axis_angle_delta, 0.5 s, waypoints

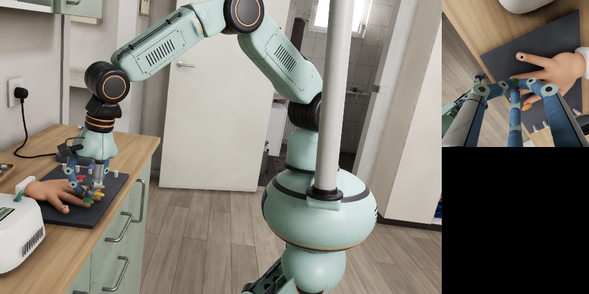R 416 442 58, 14 2 -99, 80 -59 10, 10, tips 0 -12 146, 12 7 147, -11 6 147. Camera -67 1116 431, 26 -92 -28, -94 -30 14

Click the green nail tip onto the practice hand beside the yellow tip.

position: -0.1 -0.1 -0.4; rotation: -0.10 0.16 0.98 35.2; gripper: 0.0; thumb: 0.0 0.8 0.0; index: -0.8 -0.4 0.0; middle: 0.7 -0.4 0.0
